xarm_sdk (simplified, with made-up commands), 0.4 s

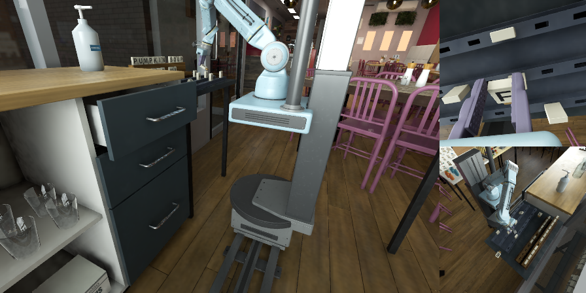R 563 -253 908, 29 1 -96, 6 -100 1, 31. Base. Camera -127 988 982, 37 -83 -42, -91 -42 3
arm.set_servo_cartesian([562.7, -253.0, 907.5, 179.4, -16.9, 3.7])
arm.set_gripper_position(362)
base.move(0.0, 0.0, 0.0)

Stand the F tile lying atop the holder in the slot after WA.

arm.set_servo_cartesian([651.3, -256.6, 925.9, 179.0, -49.0, 2.6])
arm.set_gripper_position(247)
